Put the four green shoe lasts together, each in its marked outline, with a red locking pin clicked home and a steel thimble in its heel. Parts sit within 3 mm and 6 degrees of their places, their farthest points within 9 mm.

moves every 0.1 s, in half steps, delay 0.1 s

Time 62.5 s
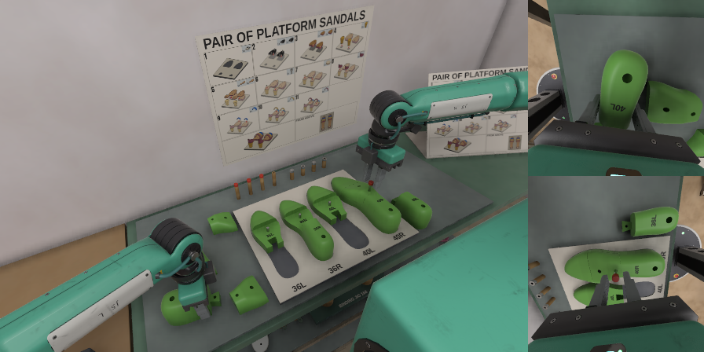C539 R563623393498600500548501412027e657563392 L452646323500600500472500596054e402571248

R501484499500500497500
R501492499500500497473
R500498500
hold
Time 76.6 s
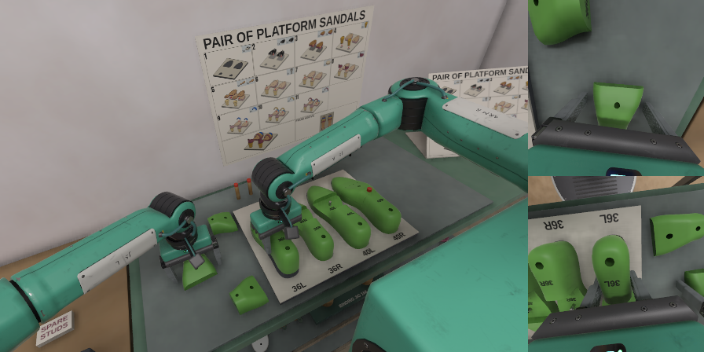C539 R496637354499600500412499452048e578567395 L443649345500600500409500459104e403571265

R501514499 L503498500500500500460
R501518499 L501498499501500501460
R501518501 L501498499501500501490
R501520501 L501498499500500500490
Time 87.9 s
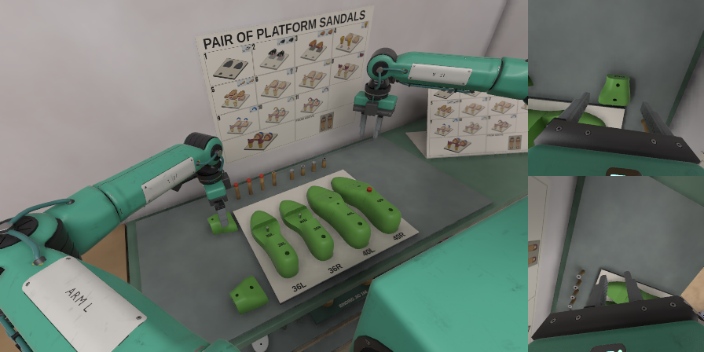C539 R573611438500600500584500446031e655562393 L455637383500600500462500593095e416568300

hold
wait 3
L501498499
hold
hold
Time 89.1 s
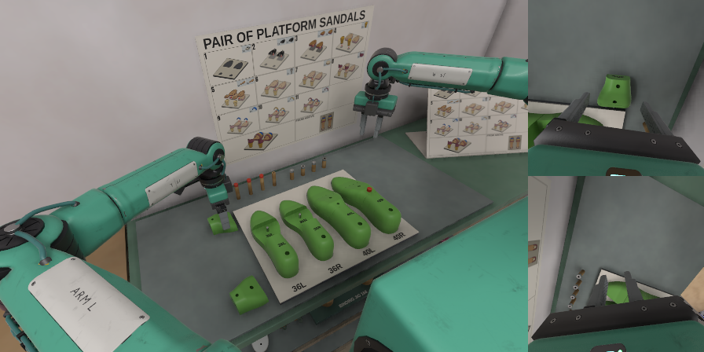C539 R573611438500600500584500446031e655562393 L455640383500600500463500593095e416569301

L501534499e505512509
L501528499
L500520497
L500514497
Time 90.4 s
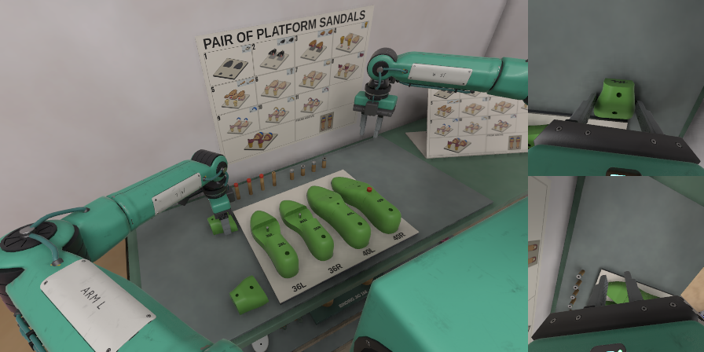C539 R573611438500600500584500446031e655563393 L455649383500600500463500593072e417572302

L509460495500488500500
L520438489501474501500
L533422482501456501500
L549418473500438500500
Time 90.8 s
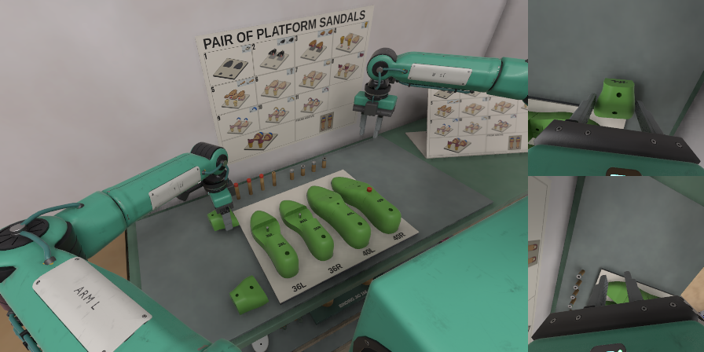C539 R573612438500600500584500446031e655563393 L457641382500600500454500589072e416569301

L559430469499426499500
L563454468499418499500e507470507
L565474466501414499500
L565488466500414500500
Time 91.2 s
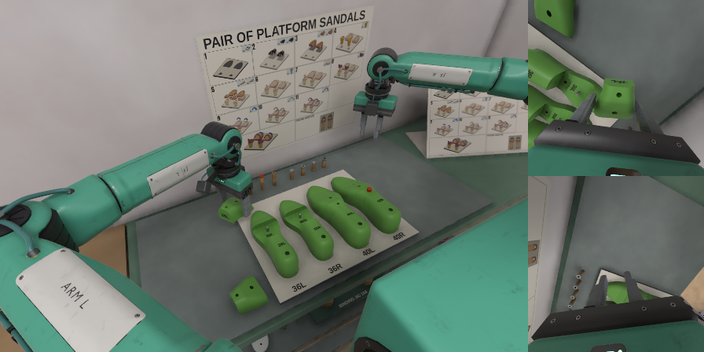C539 R573612438500600500584500446031e655563393 L470627376500600500415500552072e416561301

L563496468499416499500
L562500469500420500500
L550500474500434500500
L536498480500450500500
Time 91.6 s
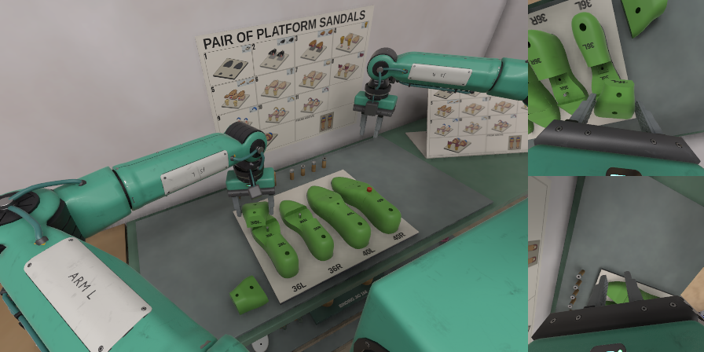C539 R573611438500600500584500446031e655563393 L483626370500600500400500492072e419559304

L522498485500470500500
L510500490499486499500
L502506496
L499514499
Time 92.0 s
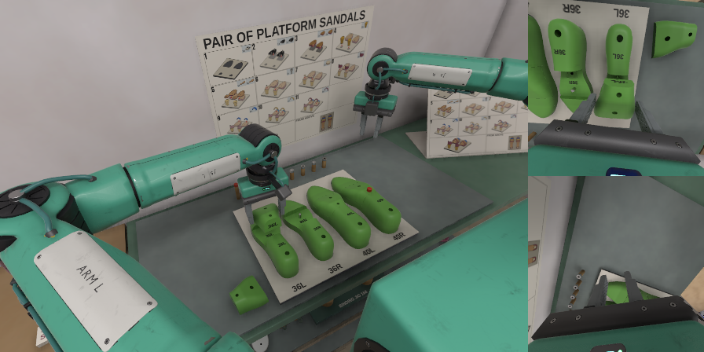C539 R573611438500600500584500446031e655563393 L489626367500600500406500466072e420559306

L499516499
L500506497503500500500
hold
hold
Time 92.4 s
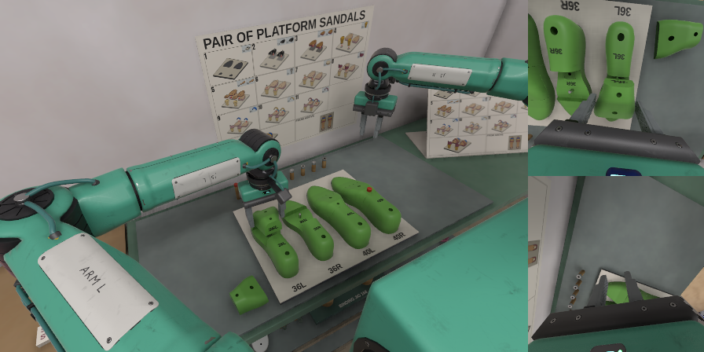C539 R573612438500600500584500446031e655563393 L489629367500600500406500466072e420561306

hold
L500502500
L500508500500498500500
L500514497
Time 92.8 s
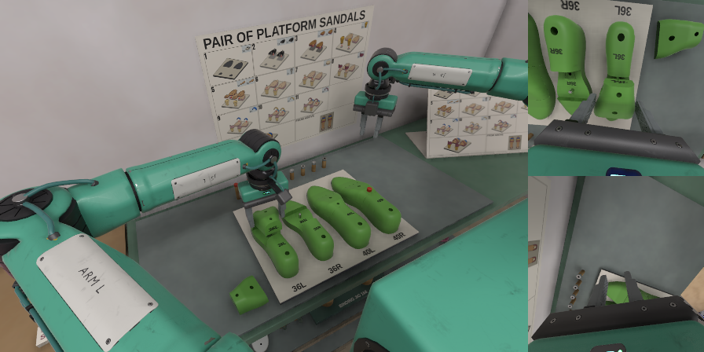C539 R573611438500600500584500446031e655563393 L489629367500600501406500466072e420561306

L500518494
L502522493e501506504
L500522494
L502518496
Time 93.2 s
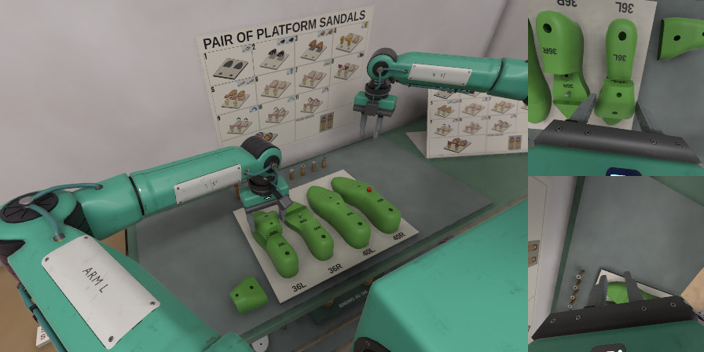C539 R573611438500600500584500446031e655562393 L489633366500600500406500465072e420562307

L500518497
L500512500
L499506499
hold
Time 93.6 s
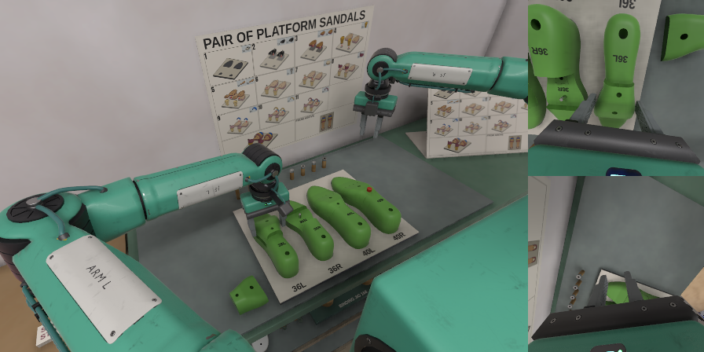C539 R573612438500600500584500446031e655562393 L489637366500600500406500465072e420564307

hold
Re496512501 L499510499
L499516499
L500518497
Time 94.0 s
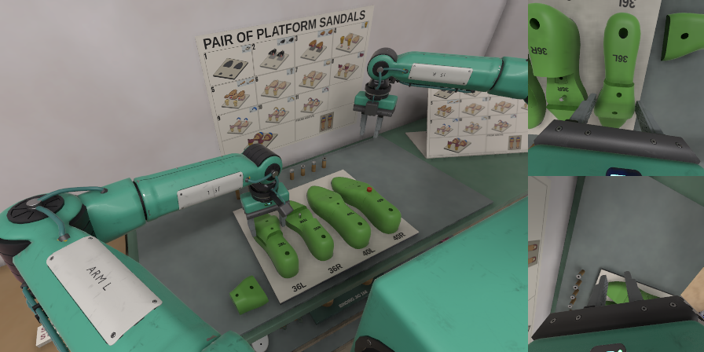C539 R573612438500600500584500446031e655563393 L489638366500600501406500465072e420565307

L500516497
L500520497
L500520497
hold
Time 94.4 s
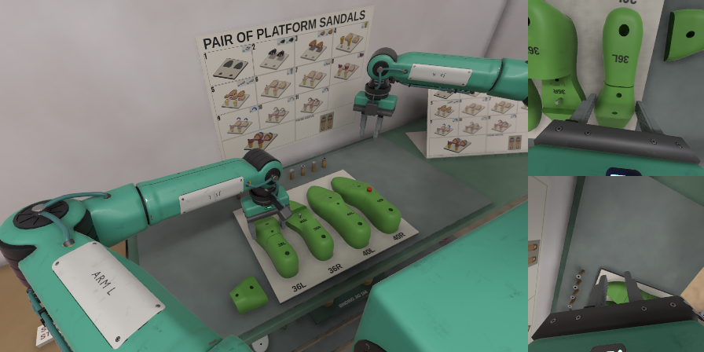C539 R573611438500600500584500446031e655563393 L489640366500600501406500465072e420567307

hold
L500510497
L500502497
L500500497
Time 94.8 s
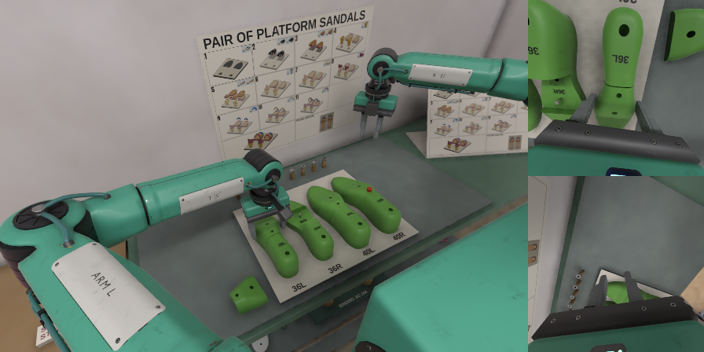C539 R573612438500600500584500446031e655563393 L489640366500600501406500465072e420567307

hold
hold
hold
R485498495 L500502497500500500516
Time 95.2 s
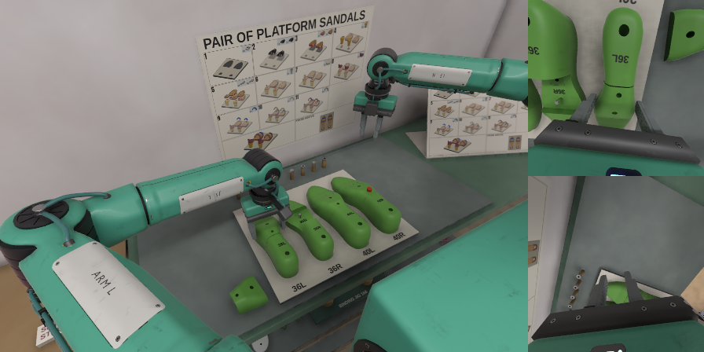C539 R573611438500600500584500446031e655563393 L489640366500600501406500465072e420567307

R466498491
R437498486 L499500499
R410498481 L499496499
R390498477 L499484499
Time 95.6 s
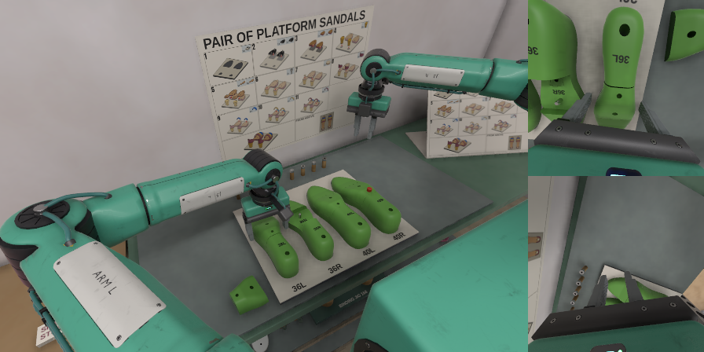C539 R566611437500600500584500446031e650563396 L489641366500600501406500465088e420567307

R382498474 L499468496500502500500
R379498474e396492519 L498446486500510500500
R380498476 L494434473500522500509
R382498474 L486448450500542500500
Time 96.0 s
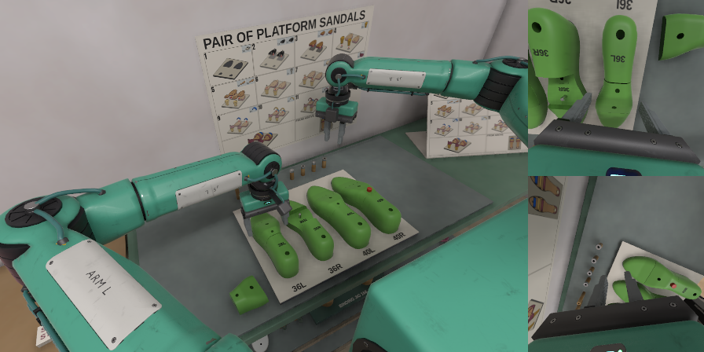C539 R541612432500600499584500446031e629562401 L489634366500600501405500468088e420564306

R382498474 L478468430500562500500e467486445
R380498476 L473486413499578501500e462494434
R380498476 L470496402499590501500e462498423
R383502476 L470502399497592500500e461508416
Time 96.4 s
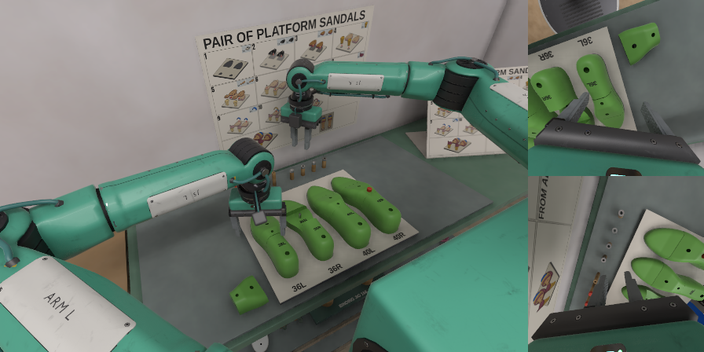C539 R514611427500600499584499446031e604561401 L485626352500600501401500512097e413560294

R387504477 L473500405499586499500e468508414
R409520482 L478500424500570500500
R432544487 L486508444499552501500
R463562496 L494528470499530501500
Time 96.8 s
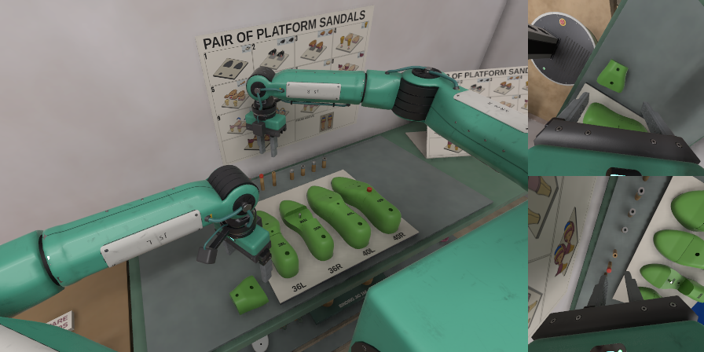C539 R490614422501600499584499446031e579563395 L478627331500600501427500568097e406561276

R487574498 L499550487499512501500
R500560500 L502548496500504500500
R503538497 L501536499
R503516497 L503518497500500500500
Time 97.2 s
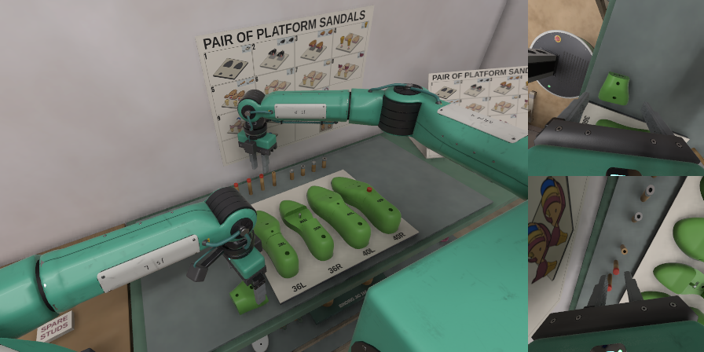C539 R484628421500600499584499446031e573570393 L477635327500600500438500578097e404566273

hold
L503498500
hold
hold
hold
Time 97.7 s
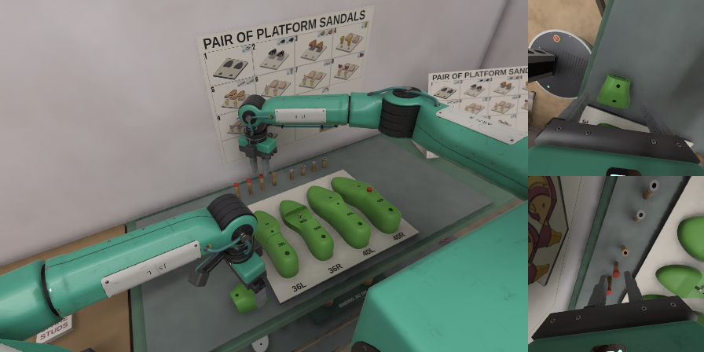C539 R484630421500600499584500446031e574572393 L477638327500600500438500578097e404568273

R504498499
R507498499 L506498500
hold
hold
R503498500
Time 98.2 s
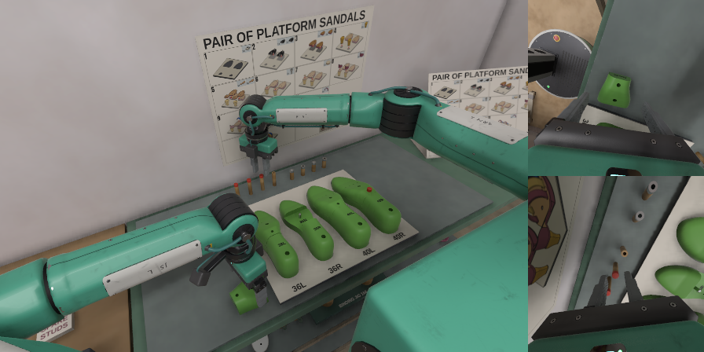C539 R485630421500600499584500446031e574572393 L478638328500600500438500578097e405568273

hold
L501500499
R504504499 L503508497
R501508499 L503516497
R501512499 L503526497
R501512499 L501532499e501512507
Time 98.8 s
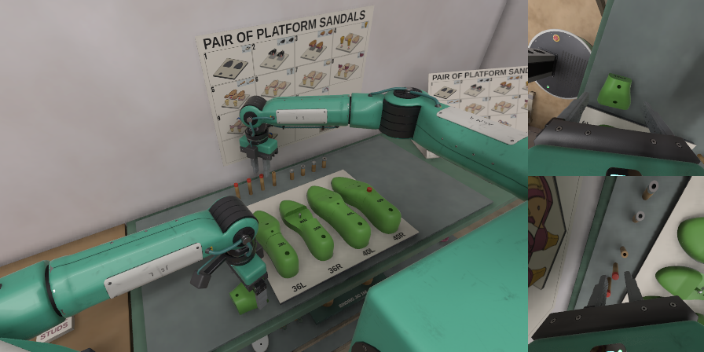C539 R485632421500600499584500446031e574572393 L478640327500600500438500578097e405569273

R504508499 L503532500e501508510
R504504499 L503528500e503514506
L501520499e501516501
L501512499e500510500
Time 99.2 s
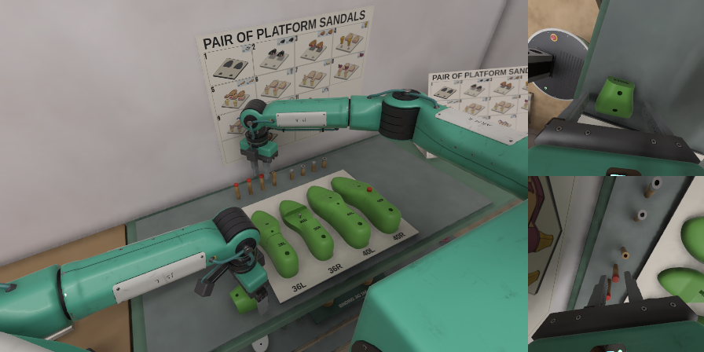C539 R485634421500600499584500446031e574573393 L478647327500600500438500578097e405571275

Le501500504
hold
L503496500
hold
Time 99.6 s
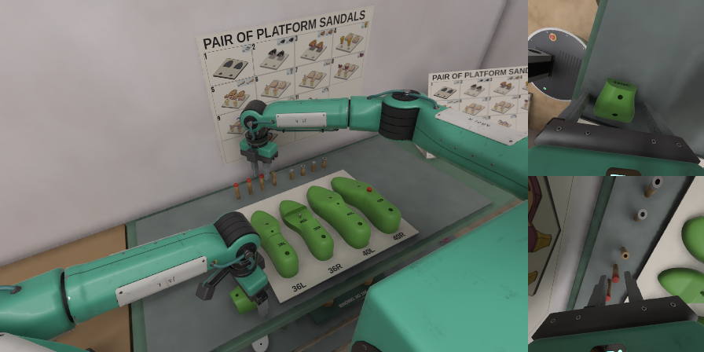C539 R485634421500600499584500446031e574573393 L478649327500600500438500578097e405572275

hold
hold
R501500499501500501469 L503498500500498500460
L503498500500498500460
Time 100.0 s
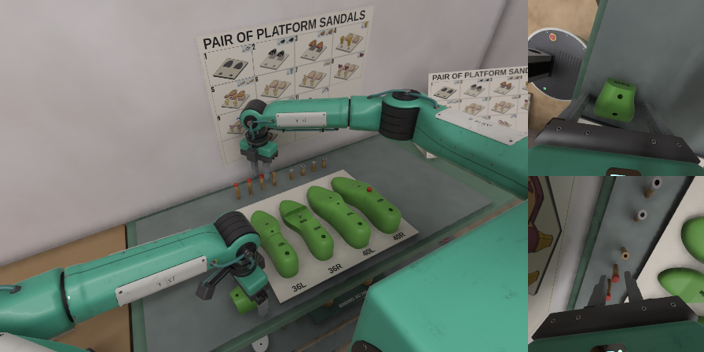C539 R485634421500600500584500446030e574573393 L478649327500600500438500578097e405572275

R503498497 L501498499500500500460
L501498499500500500490
R501494499 L503498500500500500490
R501482499 L503498500500500500490
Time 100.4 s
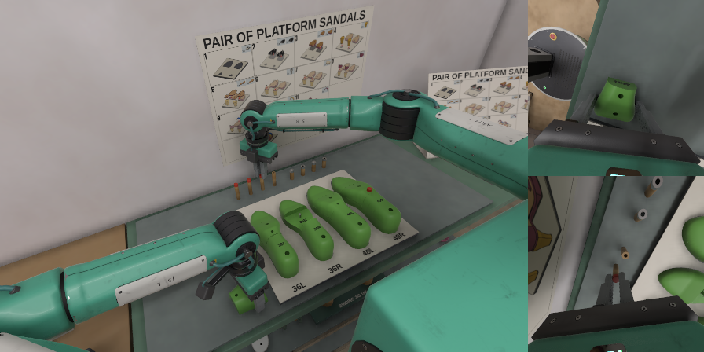C539 R485634421499600500584500446012e574573393 L478649327501600500437500578072e405572274

R504462499
R504438499 L503498497
R503422500
R504422496
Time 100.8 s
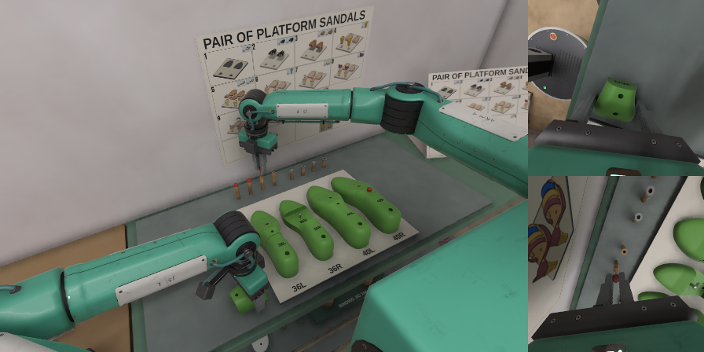C539 R485624421499600500584501446012e575569394 L478649327501600500437500578072e405572275

R513432490
R530454480
R552476465
R575490445 L503498500
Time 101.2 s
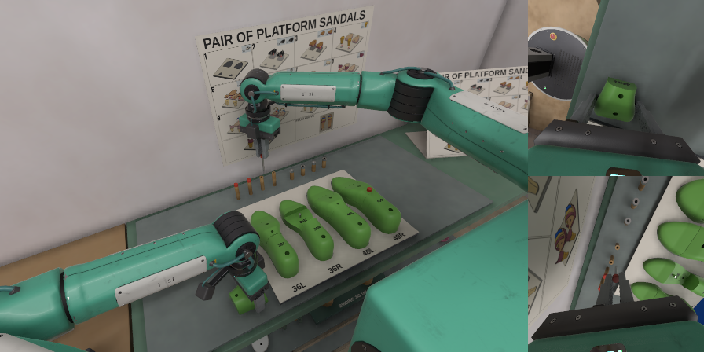C539 R489612418499600500584501446012e578562395 L478649327501600500437500578072e405572275

R591496433
R598498429
R601500426
R600500425
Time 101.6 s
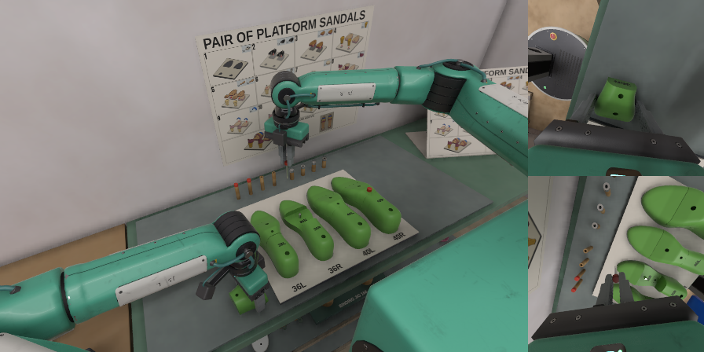C539 R508611404499600501584501446012e599561400 L478649327501600500437501578072e405572274

R600498425
R597498428e582496499
R591500433e576498496
R575500443e561498494
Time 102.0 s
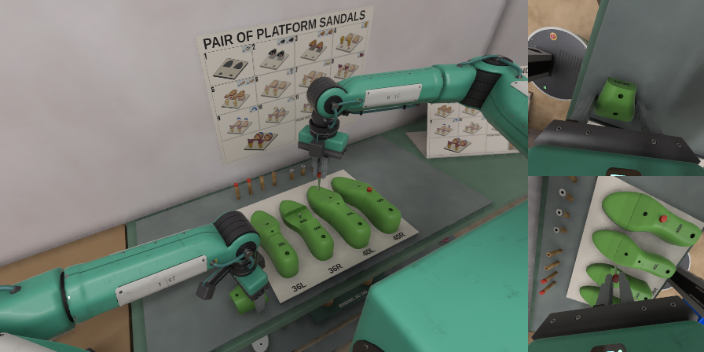C539 R529611389499600501584501446012e619561401 L478649327501600500437501578072e405572274

R553500460
R529500478
R512504489
R504512496
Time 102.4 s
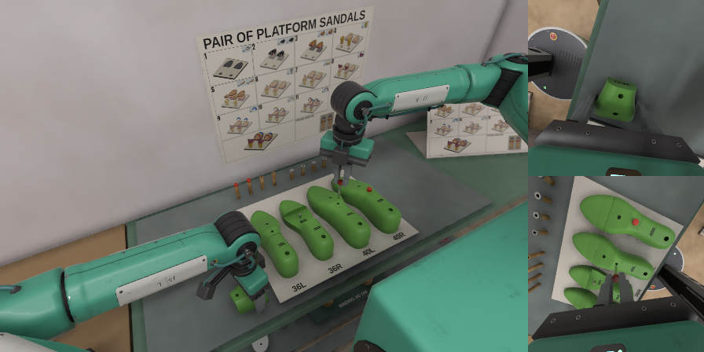C539 R539612382500600501584501446012e630560400 L478649327501600500437501578072e405572275

R501516499
R501510499
hold
hold
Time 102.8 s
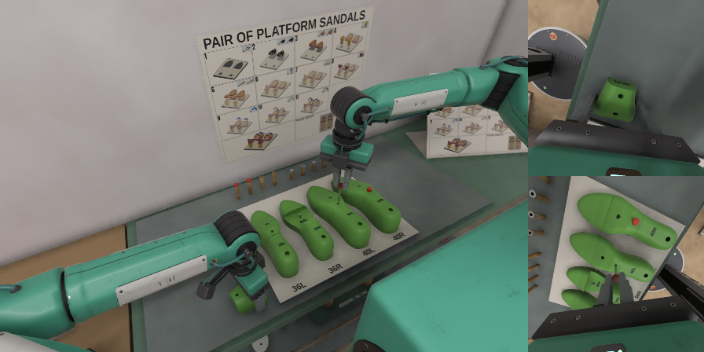C539 R539614382500600501584501446012e630562401 L478649327501600500437500578072e405572275

hold
hold
hold
R499500499
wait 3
R501502499
R501504499500500497500
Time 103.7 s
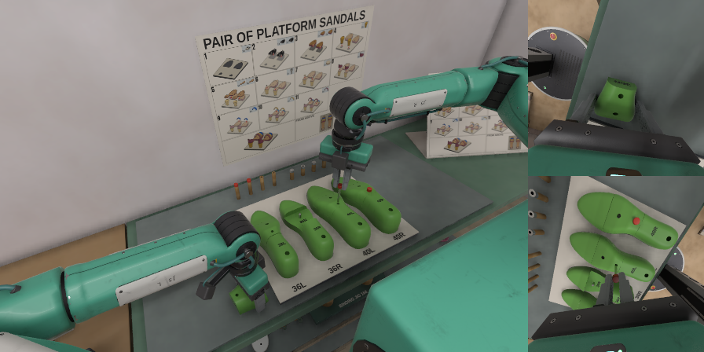C539 R539615382500600500584500446012e630562401 L478649327501600500437500578072e405572275

R501510499
R500514497
R501520499
R501522499
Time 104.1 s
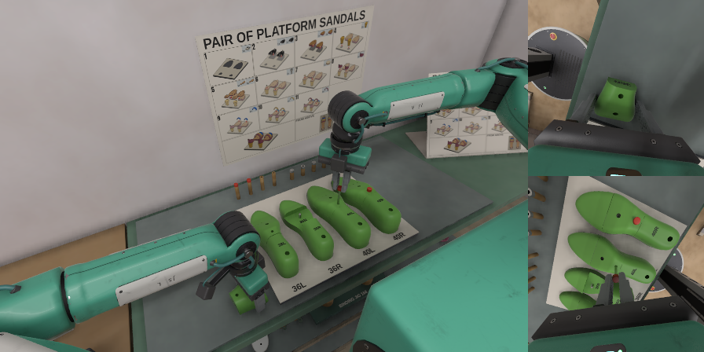C539 R538617382501600500584499446012e629563401 L478649327501600500437500578072e405572275

R501522499
R501522499
R501518499
R503516497
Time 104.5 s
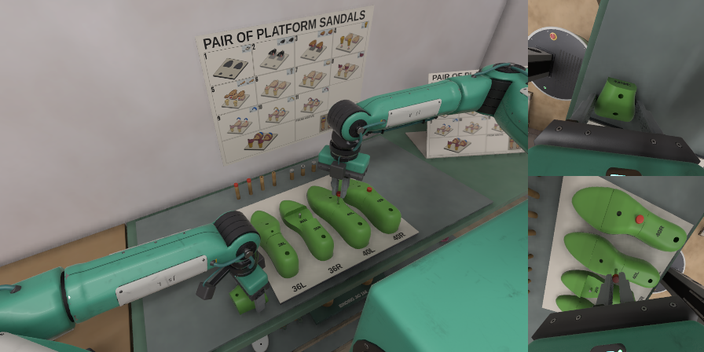C539 R538622382501600500584499446012e629566401 L478649327501600500437500578072e405572275

hold
hold
R501504499
hold
R501504499500500500515
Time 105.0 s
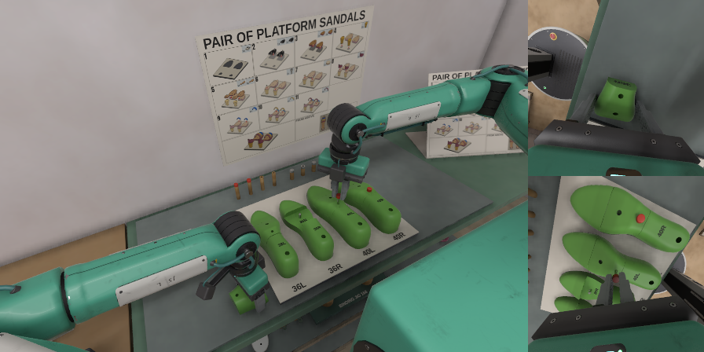C539 R538624382501600501584499446012e629566401 L478649327501600500437500578072e405572275

R501502499
R501496499
hold
R501494499
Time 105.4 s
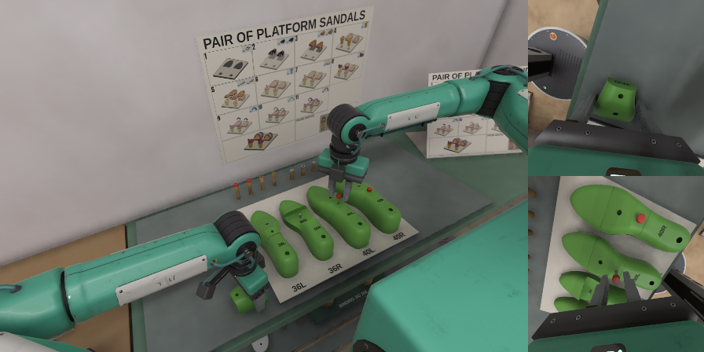C539 R538624382501600501584499446027e629567401 L478649327501600500437500578072e405572275

R501486499
R501478499
R504482499
R504490499499500501473
